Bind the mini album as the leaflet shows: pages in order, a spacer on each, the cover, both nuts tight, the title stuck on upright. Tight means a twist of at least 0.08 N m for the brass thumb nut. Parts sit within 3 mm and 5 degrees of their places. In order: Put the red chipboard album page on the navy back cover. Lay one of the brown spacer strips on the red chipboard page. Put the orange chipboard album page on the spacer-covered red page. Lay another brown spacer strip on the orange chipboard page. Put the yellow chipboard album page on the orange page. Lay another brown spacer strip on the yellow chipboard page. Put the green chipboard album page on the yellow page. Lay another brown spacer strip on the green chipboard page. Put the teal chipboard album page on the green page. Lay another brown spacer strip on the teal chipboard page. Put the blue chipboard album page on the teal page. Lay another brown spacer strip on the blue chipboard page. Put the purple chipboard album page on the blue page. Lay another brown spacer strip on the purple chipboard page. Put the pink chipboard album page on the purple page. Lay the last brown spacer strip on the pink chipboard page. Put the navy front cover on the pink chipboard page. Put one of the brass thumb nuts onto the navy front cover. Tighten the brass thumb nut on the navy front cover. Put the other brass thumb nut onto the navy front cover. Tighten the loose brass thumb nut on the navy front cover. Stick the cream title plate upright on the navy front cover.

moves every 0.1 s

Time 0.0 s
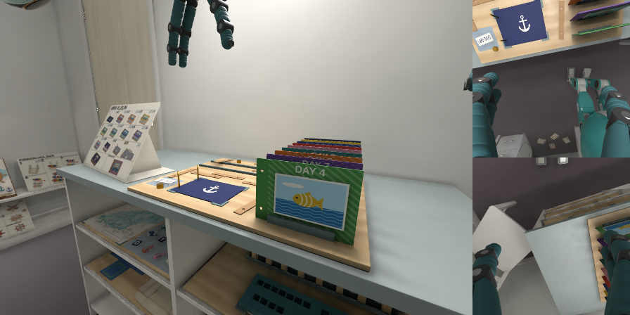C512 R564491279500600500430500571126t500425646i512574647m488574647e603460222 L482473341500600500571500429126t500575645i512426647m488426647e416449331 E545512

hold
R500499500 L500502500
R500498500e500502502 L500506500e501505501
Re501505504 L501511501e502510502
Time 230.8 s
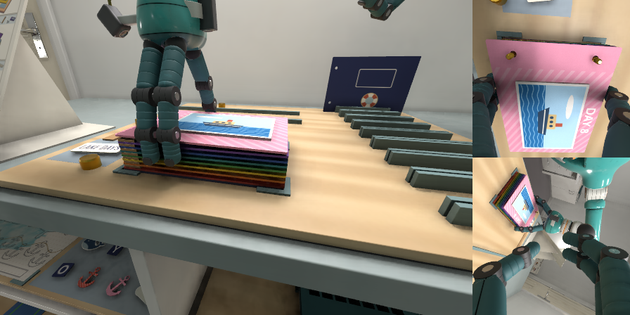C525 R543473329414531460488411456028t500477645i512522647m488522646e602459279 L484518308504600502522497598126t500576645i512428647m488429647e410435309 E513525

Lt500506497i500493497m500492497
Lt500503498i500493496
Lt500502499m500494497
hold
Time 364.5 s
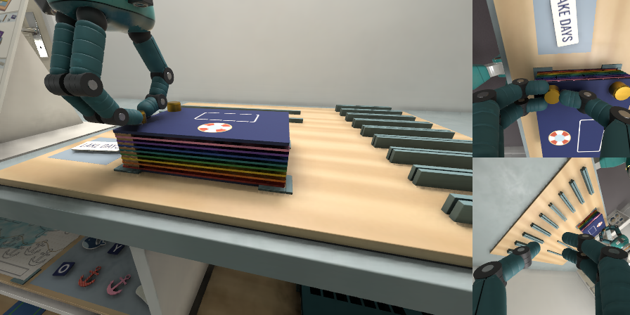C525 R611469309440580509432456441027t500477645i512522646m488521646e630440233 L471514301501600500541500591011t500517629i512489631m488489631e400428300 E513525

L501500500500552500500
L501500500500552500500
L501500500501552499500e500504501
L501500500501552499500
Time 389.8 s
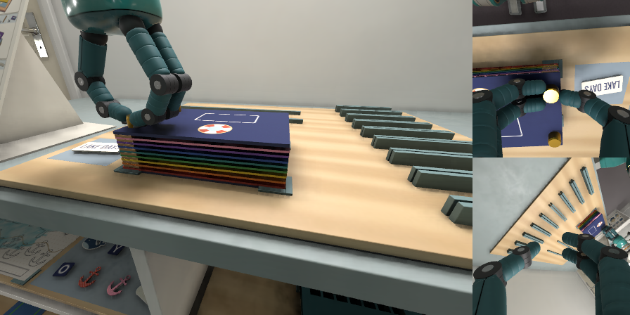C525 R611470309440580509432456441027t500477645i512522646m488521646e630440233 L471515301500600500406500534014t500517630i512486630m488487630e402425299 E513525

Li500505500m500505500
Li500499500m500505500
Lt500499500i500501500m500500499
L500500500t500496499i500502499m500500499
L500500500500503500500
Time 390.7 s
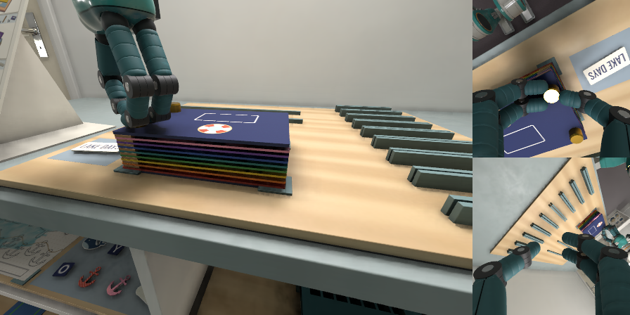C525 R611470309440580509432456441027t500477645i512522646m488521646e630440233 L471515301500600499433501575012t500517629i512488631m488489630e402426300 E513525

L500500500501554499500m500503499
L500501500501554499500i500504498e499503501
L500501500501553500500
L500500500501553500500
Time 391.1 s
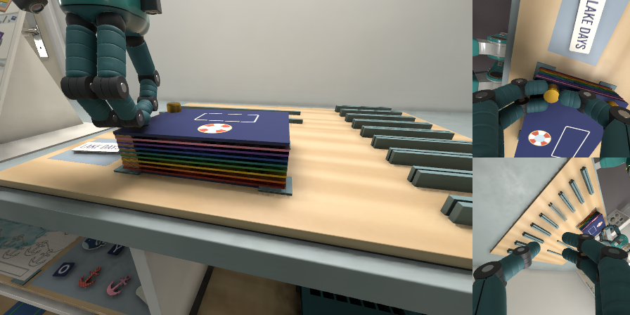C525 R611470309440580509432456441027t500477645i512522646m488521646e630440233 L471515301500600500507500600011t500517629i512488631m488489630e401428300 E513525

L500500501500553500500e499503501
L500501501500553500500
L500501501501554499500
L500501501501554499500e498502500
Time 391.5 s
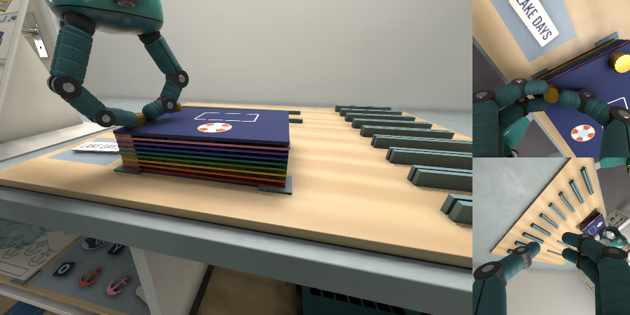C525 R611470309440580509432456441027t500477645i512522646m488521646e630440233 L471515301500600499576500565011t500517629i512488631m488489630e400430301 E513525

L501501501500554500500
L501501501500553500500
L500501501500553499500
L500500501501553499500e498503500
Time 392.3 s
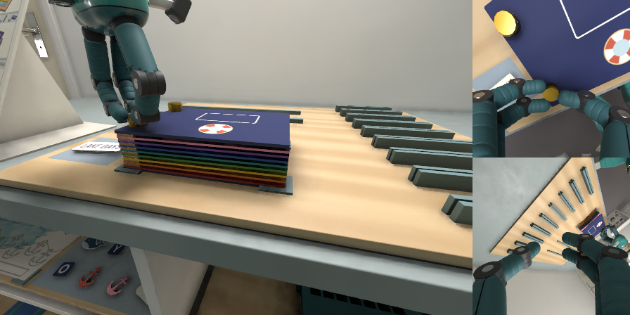C525 R611469309440580509432456441027t500477645i512522646m488521646e630440233 L471515301500600500563500422010t500516628i512486631m488492629e399432301 E513525

L502501501500554499500e500503501
L502501501500553499500
L502501500500553499500
L502501499500554500500e501504503
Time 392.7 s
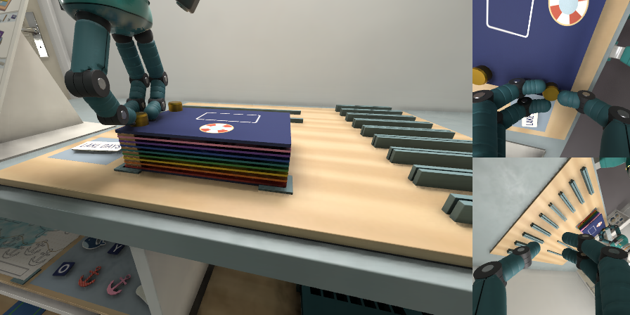C525 R611469309440580509432456441027t500477645i512522646m488521646e630440233 L471514301500600499488499401009t500516628i512486632m488493629e398434302 E513525

L502501499501554500500
L502501499500552499500t500497500m500497503e501501501
L501502498500534500500i500509495
L501502498500513500500
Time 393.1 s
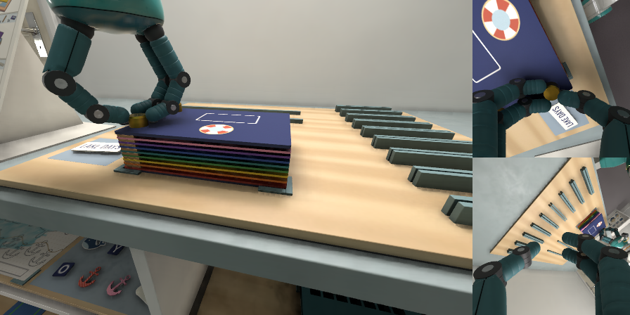C525 R611470309440580509432456441027t500477645i512522646m488521646e630440233 L471514301500600500428500430010t500516629i512486632m488493629e398434302 E513525

hold
hold
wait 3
Lt500495498i500510494m500499502
L500502498499502500500t500490495i500514491m500502500
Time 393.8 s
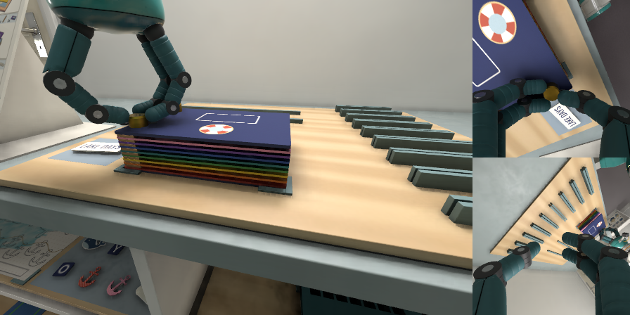C525 R611470309440580509432456441027t500477645i512522646m488521646e630440233 L471514301501600500427500432009t500516629i512487631m488492629e398435302 E513525

L500502498499510500500t500485491i500518488m500507498
L500502498500518500500i500519487m500507497
L501502498500523500500t500485491i500520487m500507497
L501502498500523501500m500506498
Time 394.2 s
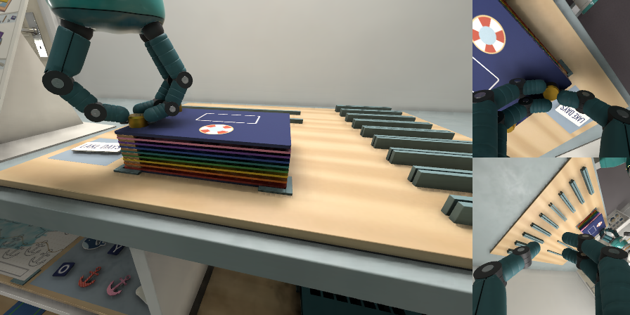C525 R611470309440580509432456441027t500477645i512522646m488521646e630440233 L471514301501600500413501450008t500515629i512486631m488494629e398435302 E513525

L501502497500515500500
hold
hold
hold
Li500520486m500503499
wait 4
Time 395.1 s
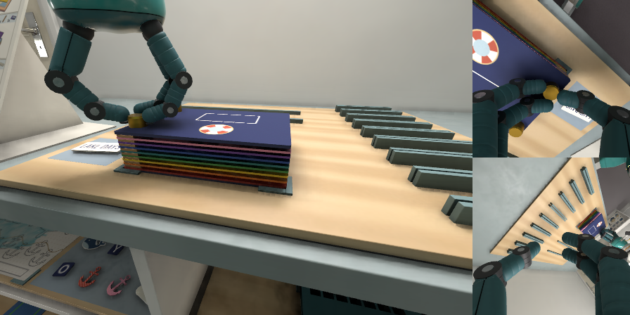C525 R611470309440580509432456441027t500477645i512522646m488521646e630440233 L471514301501600500407501462008t500516629i512486631m488495629e398436302 E513525

hold
Lt500488493i500516490m500502500
Lt500496498i500506497m500501500
Lt500501500i500499500m500499500
Lt500502500i500498500m500498500
Lt500504500i500496500m500496500
Lt500504500i500496500m500495501
Lt500512502i500489500m500482502
Lt500511501i500489499m500473502
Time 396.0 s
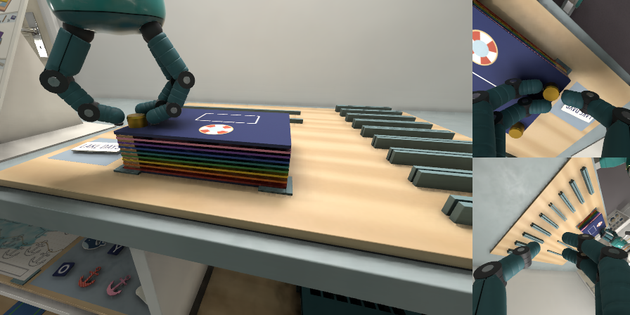C525 R611470309440580509432456441027t500477645i512522646m488521646e630440233 L471515301501600500407501462020t500522630i512480632m488490628e398436302 E513525

Lm500473501
Lt500503500m500489501
Lm500500501
Lt500499500
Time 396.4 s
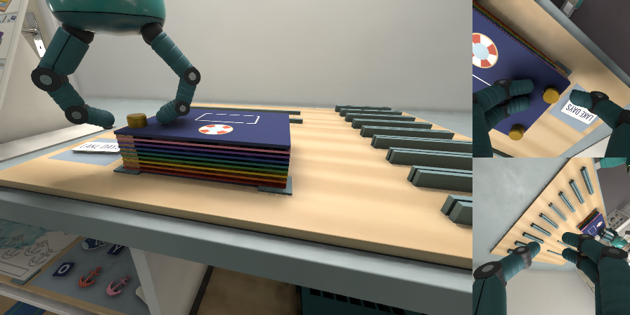C525 R611470309440580509432456441027t500477645i512522646m488521646e630440233 L471515301501600500407501462043t500530630i512472631m488469630e398436302 E513525

Lt500499499m500503500
Lm500502500
hold
L500499500
L500496500
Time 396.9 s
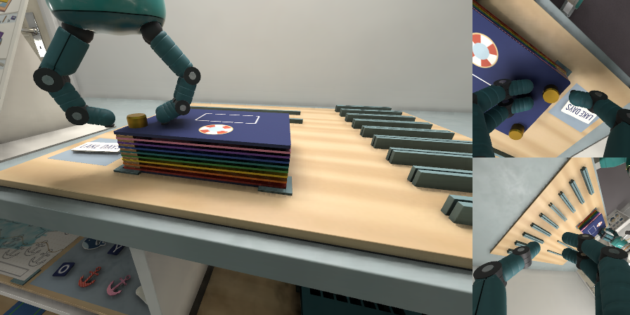C525 R611470309440580509432456441027t500477645i512522646m488521646e630440233 L471514301501600500407500462040t500529629i512472631m488472631e398436302 E513525

L500487500e500493496
L500479500e498489493
L500478500e497490493
L500482500499496500500
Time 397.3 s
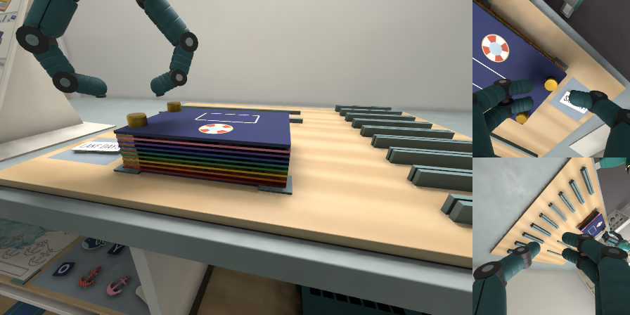C525 R611470309440580509432456441027t500477645i512522646m488521646e630440233 L471506301501600500408501462040t500529629i512472631m488472631e397432300 E513525

L500489501499478500500
L500497501500458501500
L500500500500448501500e502494499
L500500499499446501500
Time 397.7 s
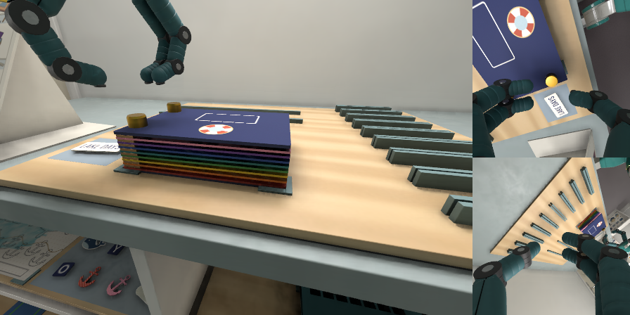C525 R611470309440580509432456441027t500477645i512522646m488521646e630440233 L471505301500600500447500415040t500529629i512472631m488472631e397431299 E513525

L500500500499446500500
L500501500500446500500e501495498
L500500500500446500500
L500500500500446500500
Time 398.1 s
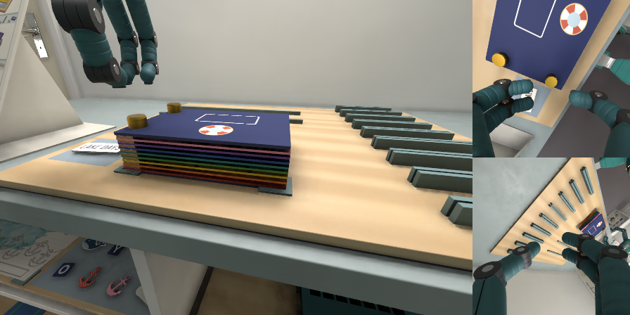C525 R611470309440580509432456441027t500477645i512522646m488521646e630440233 L471505301501600500525500403040t500529629i512472631m488472631e397429298 E513525

L500500500499446501500e501494498
L500500500499446501500
L501500500500447500500
L500500500500447500500e501494497
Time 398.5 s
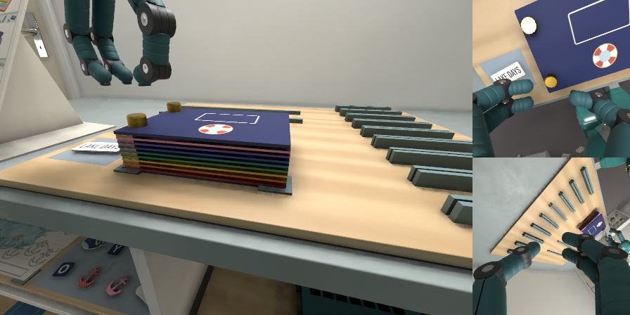C525 R611470309440580509432456441027t500477645i512522646m488521646e630440233 L471505301500600500587499451040t500529629i512472631m488472631e398427298 E513525

L500500500499446500500
L500500500499446501500
L500500500499446501500
L500500500500446501500
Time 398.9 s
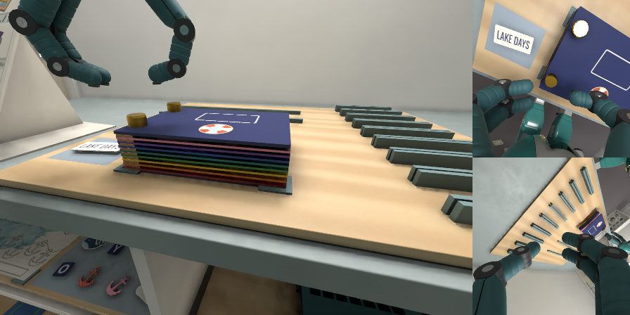C525 R611470309440580509432456441027t500477645i512522646m488521646e630440233 L471505301500600499596500529040t500529629i512472631m488472631e398425297 E513525

L500500500500446500500
L500500500500449500500
L497501501500466500500
L494501503500483500500
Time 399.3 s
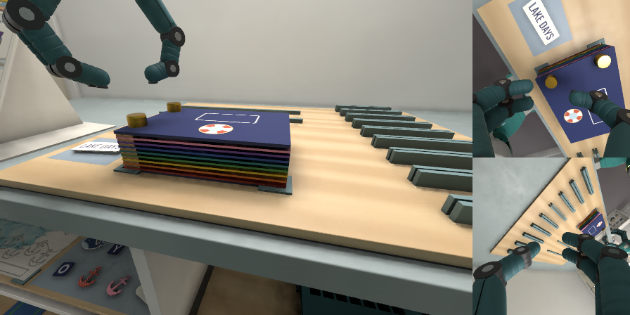C525 R611470309440580509432456441027t500477645i512522646m488521646e630440233 L470505301501600500562500579040t500529629i512472631m488472631e398425297 E513525

L490502506499487500500
L486503508499486501500
L484504509500485501500
L484504509500484500500
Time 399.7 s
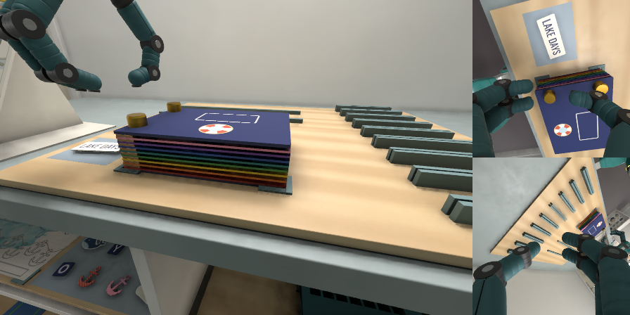C525 R611469309440580509432456441027t500477645i512522646m488521646e630440233 L464506305500600499544501590040t500529629i512472631m488472631e393427294 E513525

L485503509500483500500
L485503509500483501500
L484504509500484501500
L485504508500485500500
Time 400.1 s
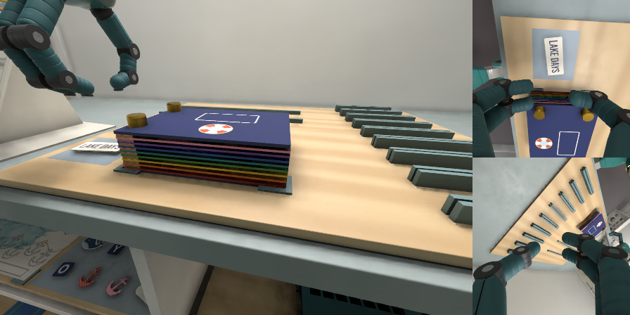C525 R611470309440580509432456441027t500477645i512522646m488521646e630440233 L457508309500600499520501598040t500529629i512472631m488472631e387431291 E513525

L488503506500488500500
L492501505501492501500
L497500503501496501500
L499500501
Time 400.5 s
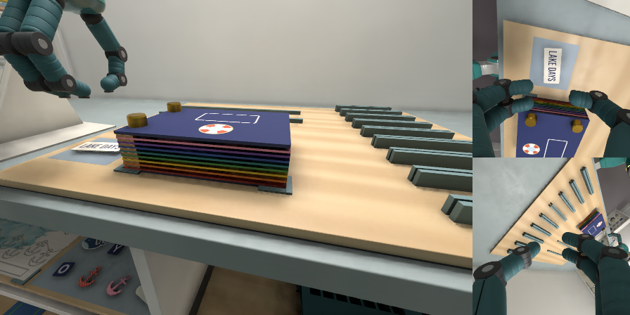C525 R611470309440580509432456441027t500477645i512522646m488521646e630440233 L455508310500600500509500600040t500529629i512472631m488472631e385432289 E513525

L500500500
hold
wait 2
L498508500
L495518501
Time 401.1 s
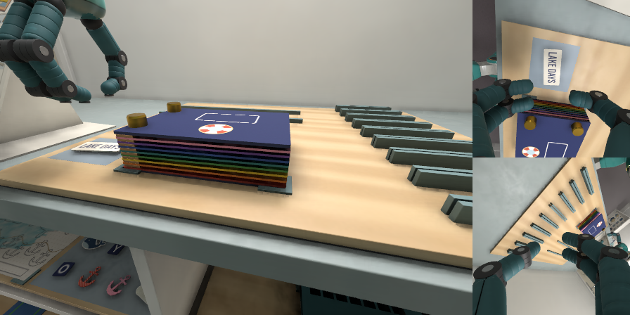C525 R611469309440580509432456441027t500477645i512522646m488521646e630440233 L454510310500600500510500600040t500529629i512472631m488472631e385433289 E513525

L493529501500499499500
L493535501
L495532501
L498524500
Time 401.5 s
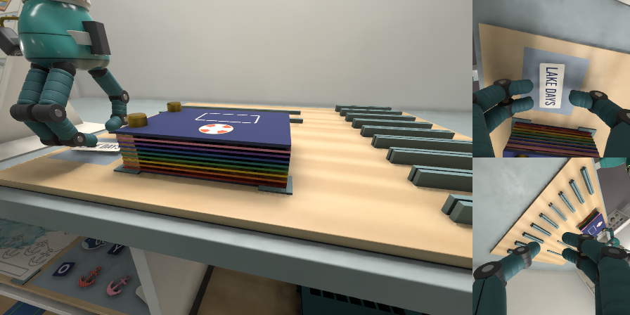C525 R611469309440580509432456441027t500477645i512522646m488521646e630440233 L452524311500600500509500600040t500529629i512472631m488472631e384437291 E513525

L499514500
L500507500
hold
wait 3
Lt500496500i500505500m500505500
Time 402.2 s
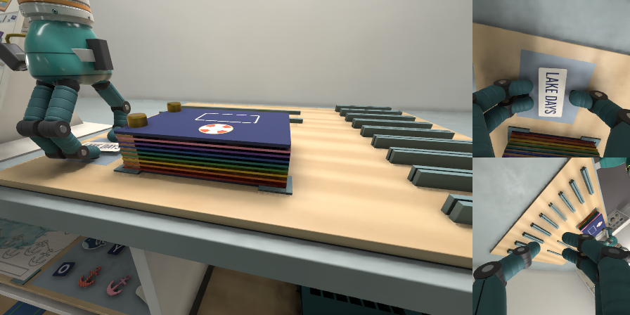C525 R611469309440580509432456441027t500477645i512522646m488521646e630440233 L452526311500600500509500600040t500529629i512472630m488472630e385438292 E513525

hold
Lt500496500
Lt500497500i500504500m500505500
Li500504500
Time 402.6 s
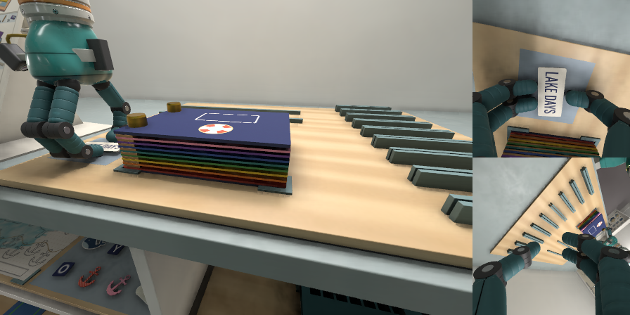C525 R611470309440580509432456441027t500477645i512522646m488521646e630440233 L452527311501600500509500600031t500525629i512477630m488477630e385438292 E513525

Lt500497500i500504500m500505500
Lt500497500i500501500m500499500
Lt500496500i500499500
Lt500501500i500500501m500501500
Lt500500499i500503499m500504499
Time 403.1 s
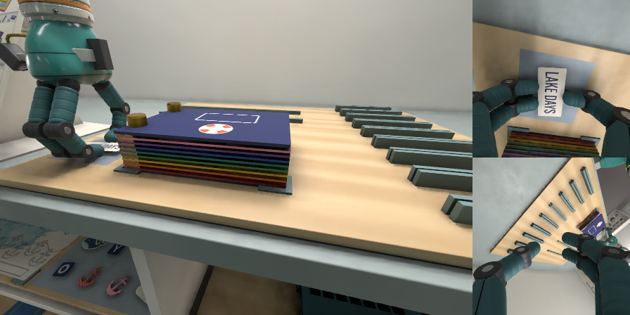C525 R611469309440580509432456441027t500477645i512522646m488521646e630440233 L452526311501600500509500600026t500523629i512479630m488479630e385438292 E513525

Lt500499499i500504499m500505499
Lt500498499
L500499501t500497499
L500496501
L500487501
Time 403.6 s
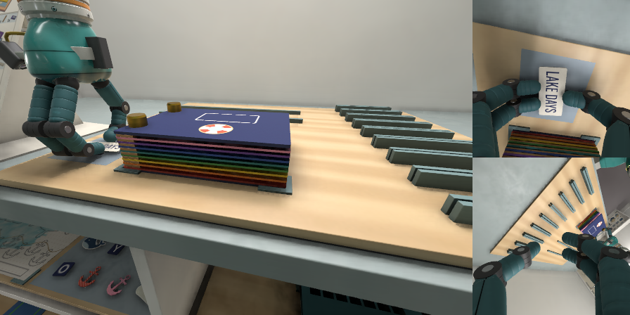C525 R611470309440580509432456441027t500477645i512522646m488521646e630440233 L452526311501600500509500600023t500521629i512481630m488481630e385438292 E513525

L500473500i500502500
L502462499
L505457499m500503499
L517465500499502500500t500497499i500503499e511484504
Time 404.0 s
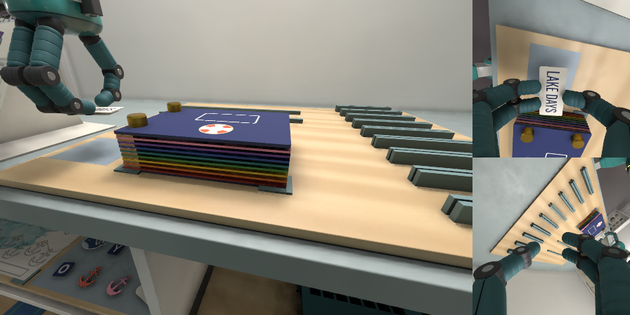C525 R611469309440580509432456441027t500477645i512522646m488521646e630440233 L453511311501600500509500600023t500521629i512481630m488481630e383435288 E513525

L534480499499503500500e529478519
L547492499500504500500e543479529
L553498498500504500500
L554500498500504500500
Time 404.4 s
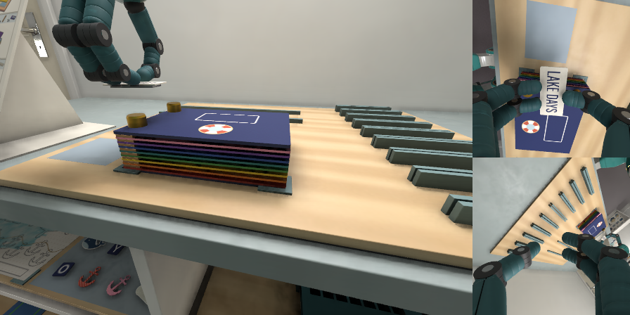C525 R611470309440580509432456441027t500477645i512522646m488521646e630440233 L471505310500600500514500599022t500521629i512482630m488482630e399427298 E513525

L554500498500504500500
L553500498500504499500
L552501498500504499500e552493515
L543505499500504499500e544497511
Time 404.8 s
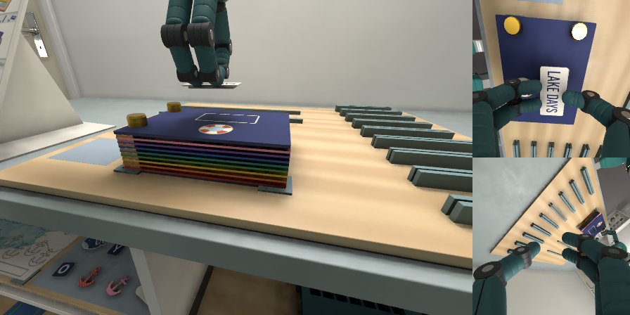C525 R611470309441580509432456441027t500477645i512522646m488521646e630440233 L494506309500600500520500598022t500521629i512482630m488482630e422423308 E513525

L527510499
L512510500500501500500
hold
L500501500
